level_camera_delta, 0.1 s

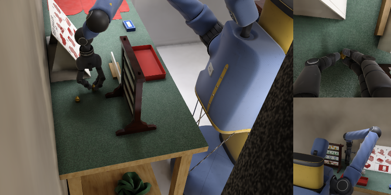R -191 968 1143, 8 100 3, 96 -9 28, 5, tips 0 -17 176, 15 10 178, -15 11 178. Base. Camera 1010, 4 67 74, 100 -6 0

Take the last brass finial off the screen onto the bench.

R500501500500500500495t500502500i500499500m500498499 B500500500
